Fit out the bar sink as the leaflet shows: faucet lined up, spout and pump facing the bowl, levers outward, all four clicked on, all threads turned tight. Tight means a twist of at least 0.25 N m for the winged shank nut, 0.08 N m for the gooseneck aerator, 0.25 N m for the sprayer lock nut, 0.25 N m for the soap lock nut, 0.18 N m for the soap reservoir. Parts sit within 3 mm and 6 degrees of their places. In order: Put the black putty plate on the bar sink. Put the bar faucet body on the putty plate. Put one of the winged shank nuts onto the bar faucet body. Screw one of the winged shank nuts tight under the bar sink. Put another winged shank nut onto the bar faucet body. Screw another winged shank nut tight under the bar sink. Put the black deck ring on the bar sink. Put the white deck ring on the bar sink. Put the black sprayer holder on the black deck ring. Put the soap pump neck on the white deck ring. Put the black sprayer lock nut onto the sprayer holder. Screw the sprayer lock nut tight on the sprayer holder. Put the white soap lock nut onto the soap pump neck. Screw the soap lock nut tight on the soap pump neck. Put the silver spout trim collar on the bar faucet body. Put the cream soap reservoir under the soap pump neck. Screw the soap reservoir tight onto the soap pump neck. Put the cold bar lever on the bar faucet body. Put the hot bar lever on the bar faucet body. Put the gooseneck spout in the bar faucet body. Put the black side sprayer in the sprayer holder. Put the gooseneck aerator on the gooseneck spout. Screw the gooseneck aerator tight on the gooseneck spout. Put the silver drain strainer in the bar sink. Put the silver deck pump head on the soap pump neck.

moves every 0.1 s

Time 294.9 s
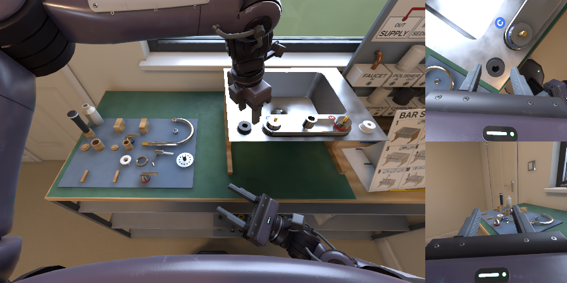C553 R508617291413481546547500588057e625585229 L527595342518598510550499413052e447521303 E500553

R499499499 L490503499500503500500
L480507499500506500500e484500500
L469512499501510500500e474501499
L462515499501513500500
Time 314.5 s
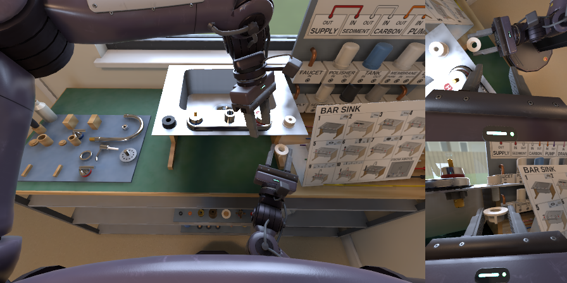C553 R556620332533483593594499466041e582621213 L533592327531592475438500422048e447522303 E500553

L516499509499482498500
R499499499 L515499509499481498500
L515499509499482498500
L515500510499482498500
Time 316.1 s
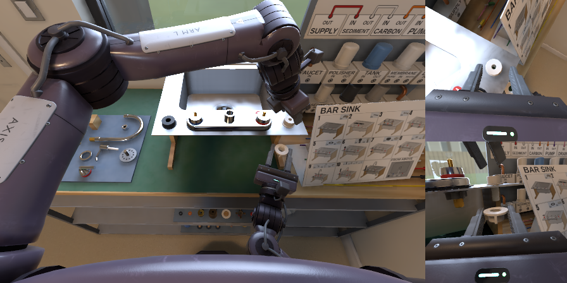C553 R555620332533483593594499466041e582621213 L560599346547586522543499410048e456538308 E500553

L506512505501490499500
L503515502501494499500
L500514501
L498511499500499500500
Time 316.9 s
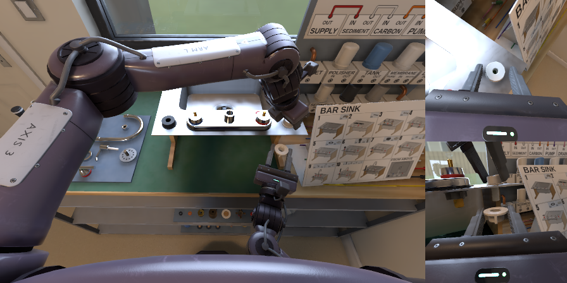C553 R555620332533483593594499466041e582621213 L561606347546585526550499413048e459543308 E500553

L499499499500500500460
L499499499
L499499499500500500463
hold
hold
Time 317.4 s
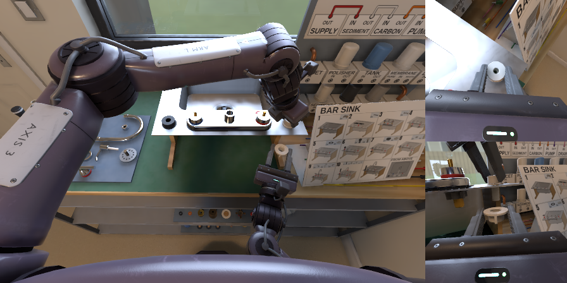C553 R555620332533483593594499466041e582621213 L561606347545585526550499414031e459543308 E500553

hold
L498500499
hold
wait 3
R501499504
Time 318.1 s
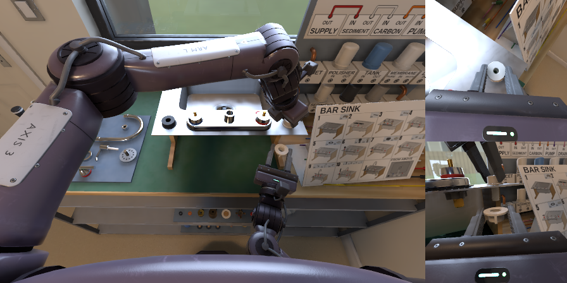C553 R555620332533483593594499466041e582621213 L561606348546585526550499414031e458543308 E500553

R503500510500501499500
R505501517
R507502522
R508501524
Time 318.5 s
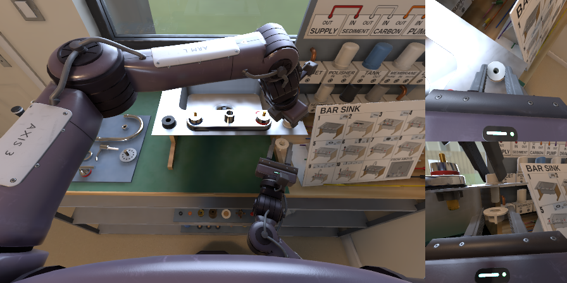C553 R558621340534482593594498465041e581622218 L561606348546585526550499414031e459543308 E500553

R507500523
R506498519
R505496515
R502493508
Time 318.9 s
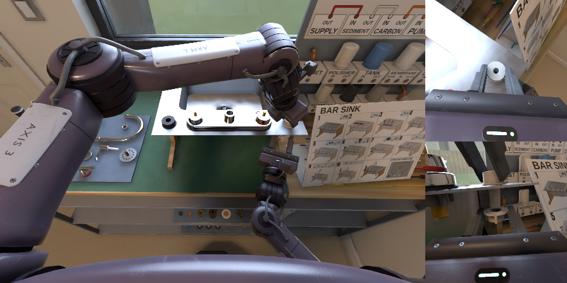C553 R561620349534483593594498466041e580624224 L561606347546585526550499414031e458543308 E500553

R500493503e504500507
R500493500
R500494500
hold
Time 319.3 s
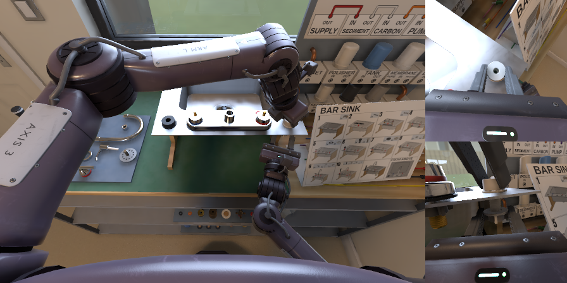C553 R562618350534483593594498466041e582624226 L561606347546585526550499414031e458543308 E500553

hold
hold
R499497499
R499495499
R499494499
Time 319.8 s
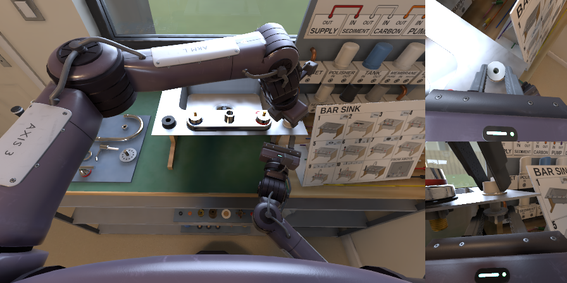C553 R562617350534483593594498466041e582623226 L561606347546585526550499414031e458543308 E500553

R499494499501499500500
R499495500501493500500 L499500499500500500500
R498496500501487499500
R498497499501485499500
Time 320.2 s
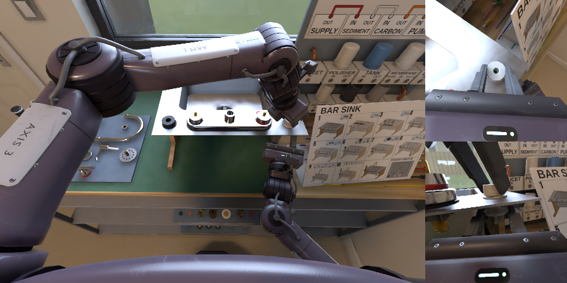C553 R562616350524482596597498475041e589620224 L561606348546585526550499414031e458543308 E500553

R497497499500484500500 L499501498
R496497499500484500500
R496497499500484500500
R496497499501484500500
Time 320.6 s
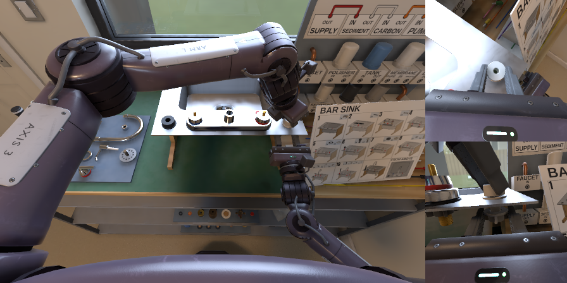C553 R560616350503483599600499497041e604611223 L561606348546585526550499414031e458543308 E500553

R497497499501484499500
R497497499501484499500
R497498498500485500500
R498499498500491500500
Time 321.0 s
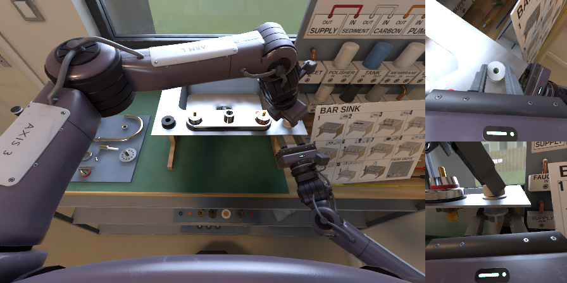C553 R560616350477483596597499524041e615600224 L561606348546585526550499414031e457543308 E500553

R498500499
R498502499
R499502499501500499500
R499502499
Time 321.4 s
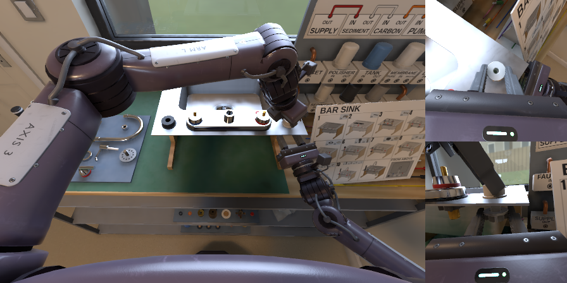C553 R559616350474482595597499526041e615600225 L561606348546585526550500414031e458543308 E500553

hold
hold
R499501499
R499499499500500499510
R499499499500500499506
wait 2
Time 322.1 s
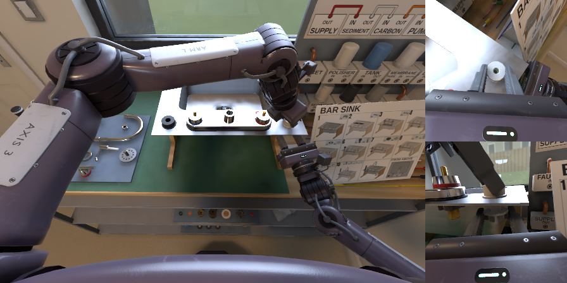C553 R559616350474482595597498526049e615600225 L561606348546585526550499414031e458543308 E500553

hold
hold
R499499499500501500500
R500498498500504500500
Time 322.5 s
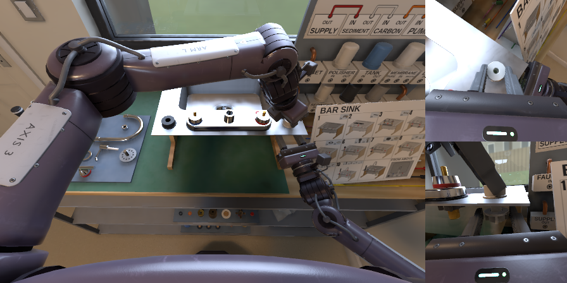C553 R559616350475482595597498526047e615600225 L561606348546585526550499414031e458543308 E500553

R500497497500508500500
R500496496500512501500
R500496495499514501500
R500496496500513500500
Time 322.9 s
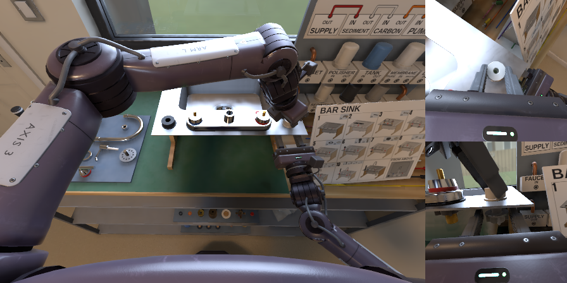C553 R560614349493483598600499507047e609606222 L561606348546585526550499414031e458543308 E500553

R500496497500510500500e485513501
R497498498
R495499500
R496500509
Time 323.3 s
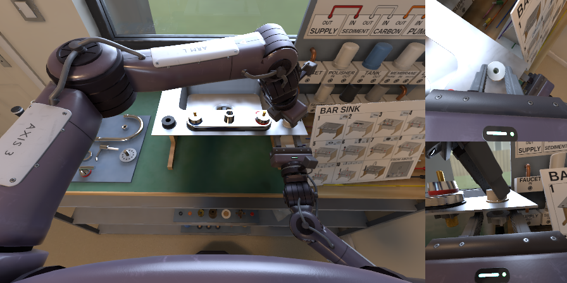C553 R559614349500483599600499500047e604610222 L561606348545585526550500414031e458543308 E500553

R497500518500500500500
R498499523
R498499522
R503499513
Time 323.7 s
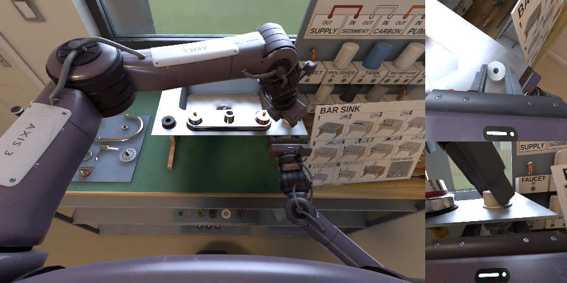C553 R560614358500483598600499500047e601614228 L561606348546585526550499414031e458543308 E500553

R508499501
R507499489
R502499480
R501498476
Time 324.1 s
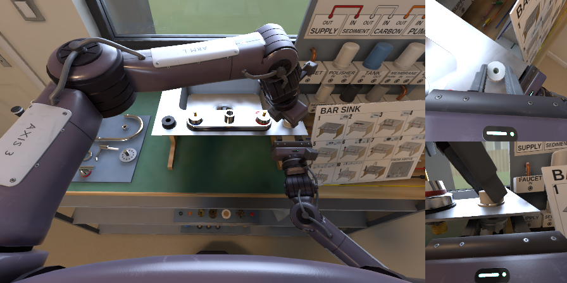C553 R562614353500483599600499500047e604611225 L561606347546585526550499414031e458543308 E500553

R499498477
R495499486
R490499496
R491499508
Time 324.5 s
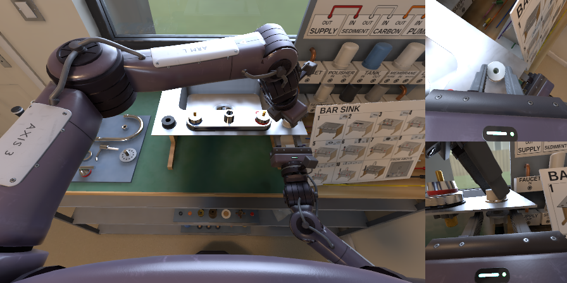C553 R559614349500483599600499500047e604611222 L561606348545585526551500414031e458543308 E500553

R496499518
R497500523
R499499522
R503499513
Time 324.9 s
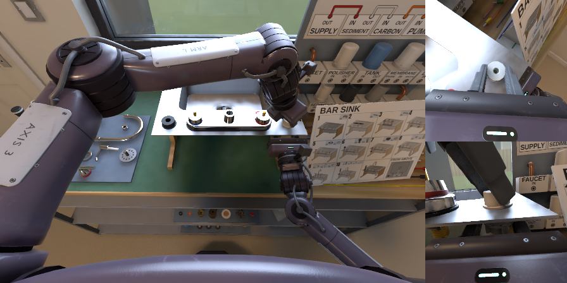C553 R559614358500483598600499500047e601614228 L561606348546585526550500414031e458543308 E500553

R508499502e507495504
R507499489e510493495
R503499479e508493488
R501499475e506493486
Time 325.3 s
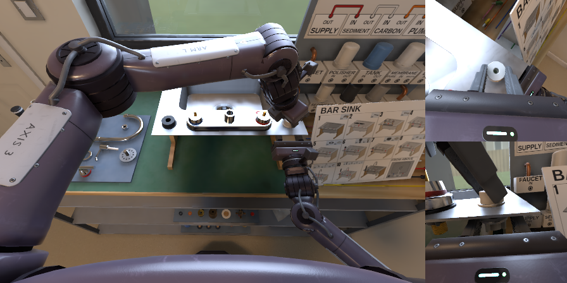C553 R562614353500483599600499500047e604611225 L561606347546585526550499414031e458543308 E500553

R499499477e505493487
R494499486e499499494
R490499495e494504500
R491499499e495505503
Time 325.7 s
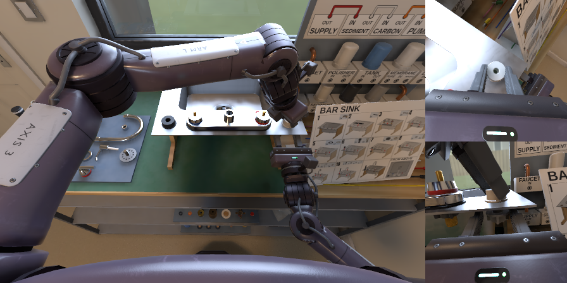C553 R559614349500483599600500500047e604610222 L561606348545585526550500414031e458543308 E500553

Re498502502
hold
hold
R497499508
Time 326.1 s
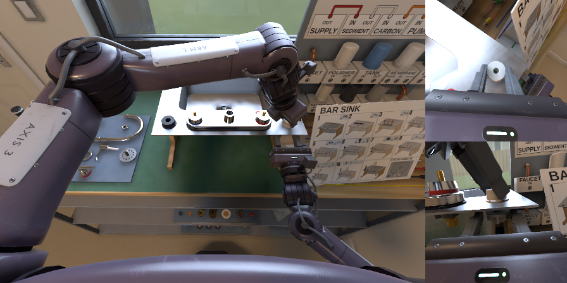C553 R559614349500483599600499500047e604611222 L561606348545585526550500414031e458543308 E500553

R497499518
R498499523
R499499522
R503499513
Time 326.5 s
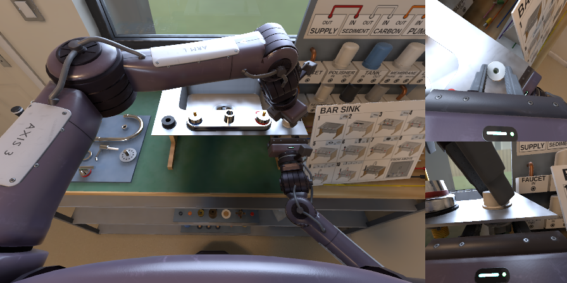C553 R559614358500483598600500500047e601614228 L561606348546585526550500414031e458543308 E500553

R508499502
R507499489
R502499479
R500499476
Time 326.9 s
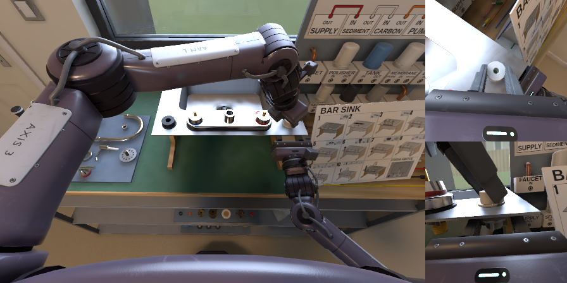C553 R562614353500483599600499500047e604611225 L561606347546585526550499414031e458543308 E500553

R500499477
R495499485
R489499496
R491499509
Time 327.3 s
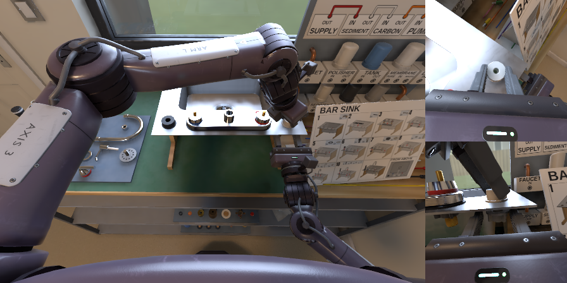C553 R559614349500483599600499500047e603611222 L561606348545585526551500414031e458543308 E500553

R496499519e494508517
R497499523e494507520
R498500521e495506518
R503499512
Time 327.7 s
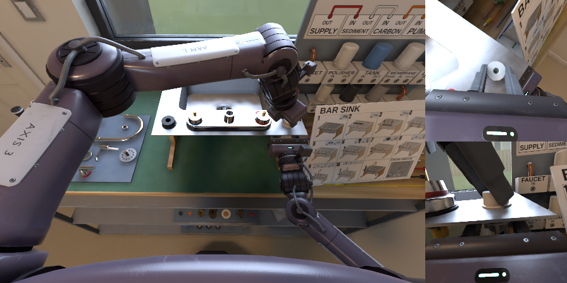C553 R559614358500483598600500500047e601614228 L561606348545585526551500414031e458542308 E500553

R507499503
R507499490
R503499479
R501499476
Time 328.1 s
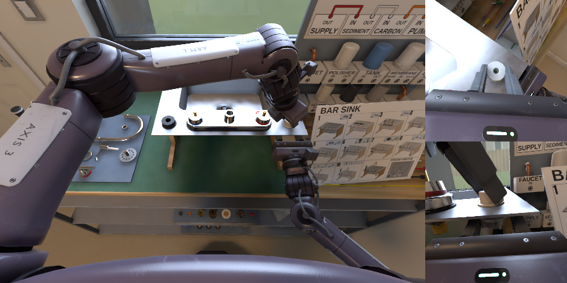C553 R562614353500483599600499500047e604611225 L561606347546585526550499414031e458543308 E500553

R499499477
R495499485
R490499496
R491499510
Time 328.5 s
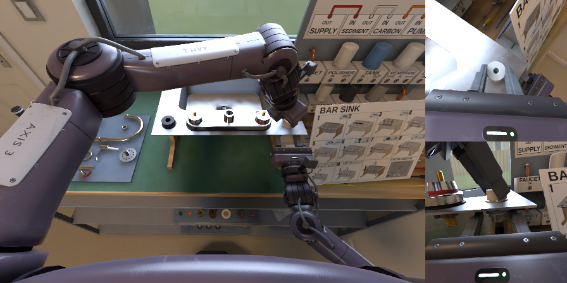C553 R559614349500483599600499500047e604611222 L561606348546585526550500414031e458543308 E500553

R496499519
R497500522
R498500521
R503499512
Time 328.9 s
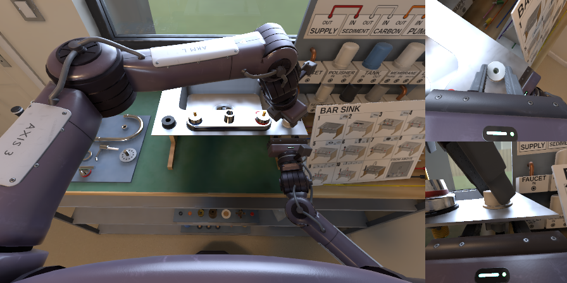C553 R559614358500483599600499500047e601614228 L561606348546585526550500414031e458543308 E500553

R509498502
R508499489
R502499479
R501499475e508492487
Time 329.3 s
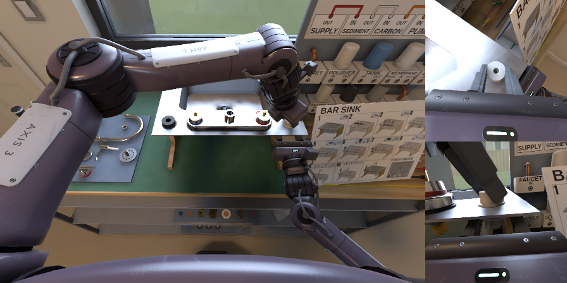C553 R562614353500483599600499500047e603612225 L561606347546585526550499414031e458543308 E500553

R500499477e507492489
R498499486e501497494
R496499495e497501499
R495500498e497503502
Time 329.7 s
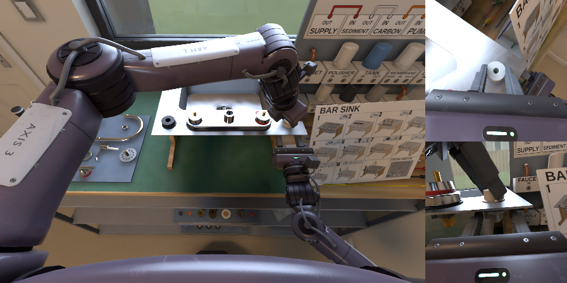C553 R561614349500483599600499500047e605610221 L561606348546585526550499414031e458543308 E500553

hold
hold
hold
R499496499
R499494499
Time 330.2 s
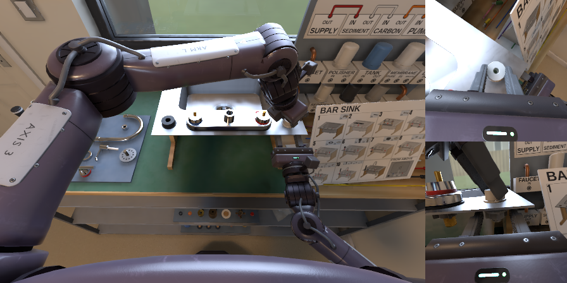C553 R560613348500483599600499500047e605610222 L561606348546585526550499414031e458543308 E500553

R496495499
R494498501
R495499509
R497499518
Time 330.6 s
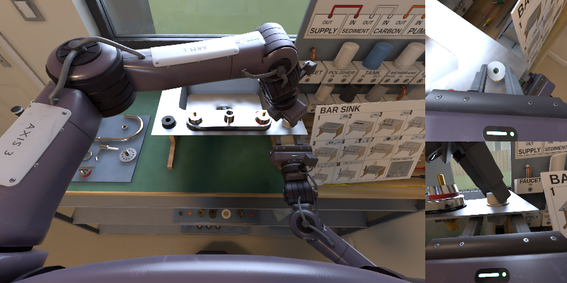C553 R559613350500483599600499500047e603611223 L561606348545585526551500414031e458543308 E500553

R498499522
R499499521
R504499513
R508499502
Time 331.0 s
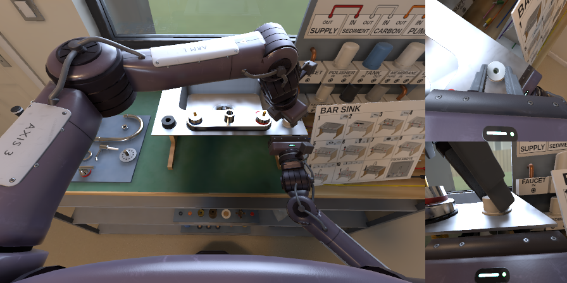C553 R560612358500483599600499500047e602613228 L561606348546585526550499414031e458543308 E500553

R507499489
R502499479
R501499476
R499499477
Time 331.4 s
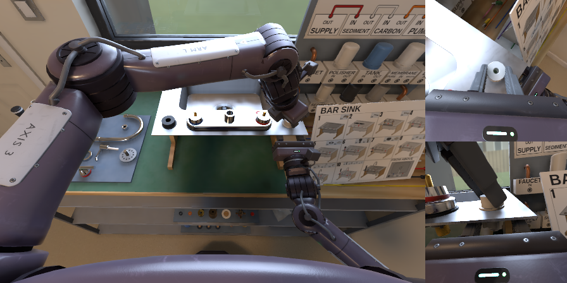C553 R562612352500483599600500500047e605610223 L561606347546585526550499413031e458543308 E500553

R495499486
R490499496
R491499509
R496500518e494507517
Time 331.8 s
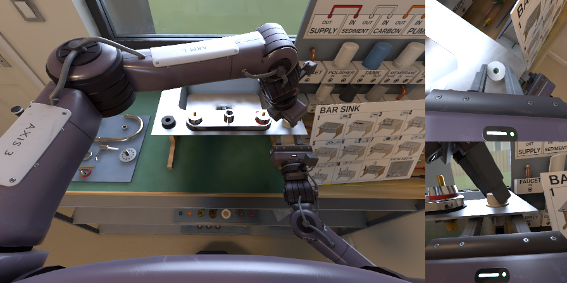C553 R559612350500483599600499500047e603611223 L561606348545585526550500414031e458543308 E500553

R498499522
R499499521
R504500513
R508499502
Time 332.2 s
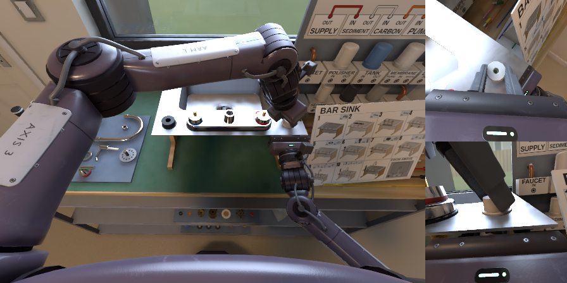C553 R560613359500483599600499500047e602613228 L561606348546585526550500414031e458543308 E500553

R507499489
R502499479
R501499475
R500499477
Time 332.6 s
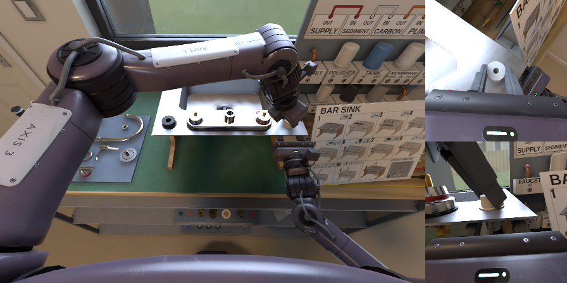C553 R562613352500483599600499500047e605610223 L561606347546585526550499413031e458543308 E500553

R494499486
R490499496
R492499508
R496499518
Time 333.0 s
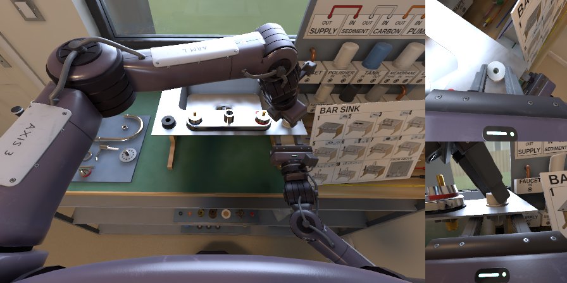C553 R559613350500483599600499500047e603611223 L561606348545585526551500414031e458543308 E500553

R497499523
R499499521
R503500513
R508500502500500500500
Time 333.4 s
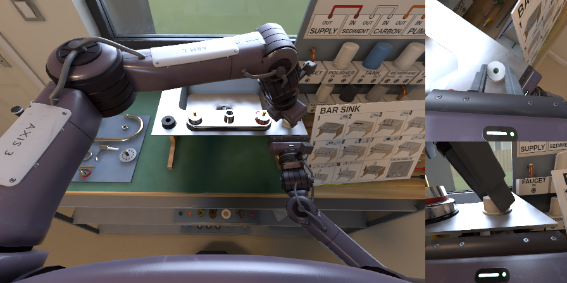C553 R560613359500483599600499500047e601614228 L561606348546585526550499414031e458543308 E500553

R507499489e510493495
R502498479
R500499476
R501499477
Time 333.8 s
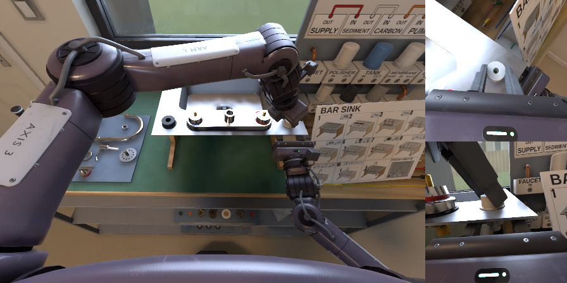C553 R562612352500483599600500500047e605610223 L561606347546585526550499413031e458543308 E500553

R498499485
R495499494
hold
hold
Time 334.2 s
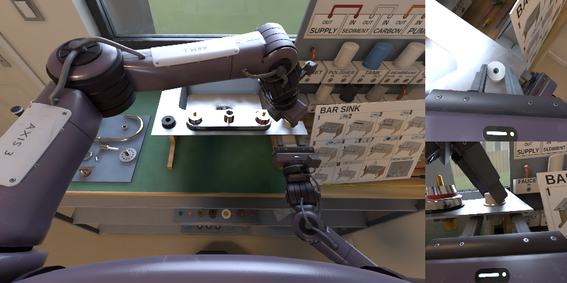C553 R560612348500483599600500500047e605610221 L561606348546585526550499414031e458543308 E500553

hold
hold
R499499498495500500500
R499499497491500500500
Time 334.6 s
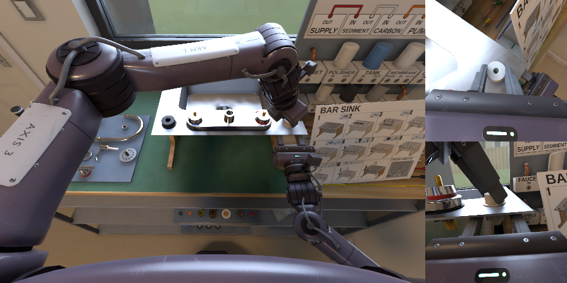C553 R561612348500486599600500500047e605609221 L561606348546585526550499414031e458543308 E500553

R498498497489500500500
R498498497489500500500
R497498498
R494499500498500500500
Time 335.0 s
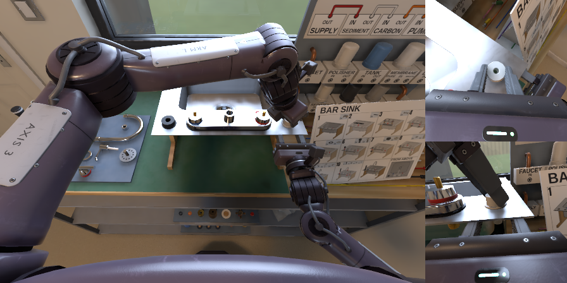C553 R560612348500500600600500500047e608606221 L561606348546585526550499414031e458543308 E500553

R495499506
R497499513
R498499517
R499499516
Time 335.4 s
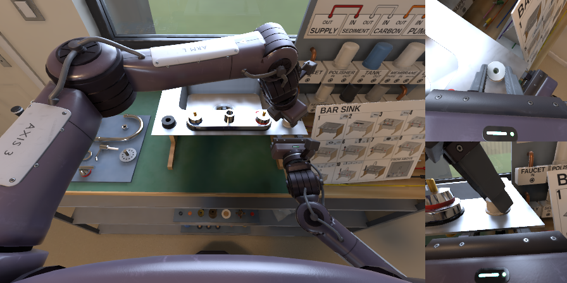C553 R559612353501500600600500499047e606609224 L561606348546585526551500414031e458543308 E500553

R504499509
R507499501
R506499491
R502498484
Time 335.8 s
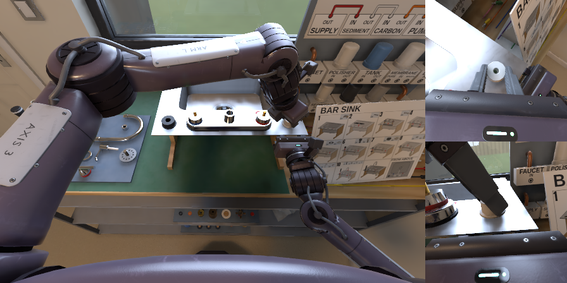C553 R561612353500500600600500500048e608608224 L561606347546585526550499414031e458543308 E500553

R501499482e507491492
R500499483
R494499489
R490499497
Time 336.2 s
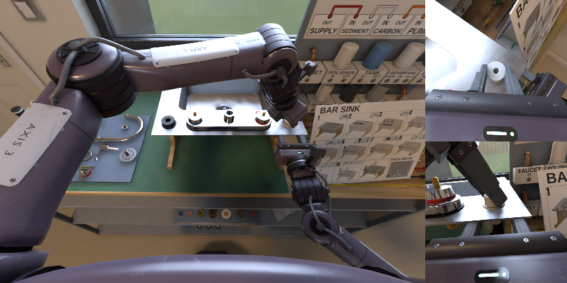C553 R561612348500500600600500500047e609606221 L561606348546585526550499414031e458543308 E500553

R492499506
R496499513
R498499516
R499499515
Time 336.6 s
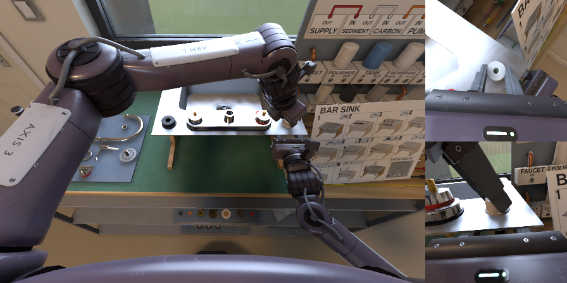C553 R559612353500500600600500500047e606609224 L561606348545585526551500414031e458543308 E500553

R503499509
R508499502
R506499492
R502499484
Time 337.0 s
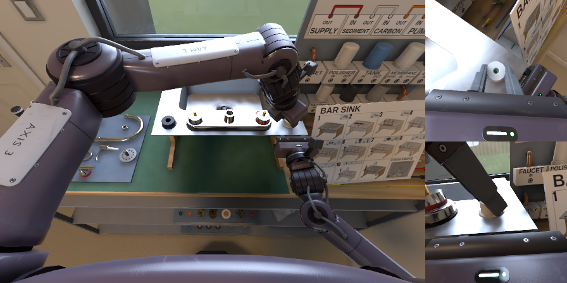C553 R562612353500500600600500500047e608608224 L561606347546585526550499414031e458543308 E500553

R500499482
R500499483
R496499489
R491499496
